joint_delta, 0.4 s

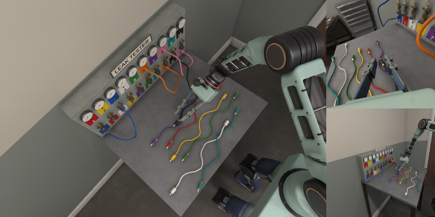R joints 30 61 3 95 -122 -64 26, 520 -11 66, 16 82 -56, 98 -19 1, 28. Torso joints 405. Base. Camera 319 224 938, 30 -21 -93, -75 -65 -10

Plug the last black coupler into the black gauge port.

R442575491365421432532500 B500500500
